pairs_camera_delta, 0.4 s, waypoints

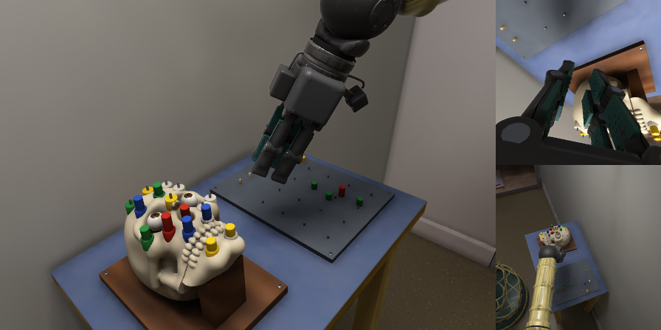R 36 -5 513, -39 77 50, -2 54 -84, 23. Camera 414, -5 -84 -54

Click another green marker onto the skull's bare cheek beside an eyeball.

position x=+96 y=+23 z=+114 rotation rx=+0.1 ry=+0.3 rz=-0.2
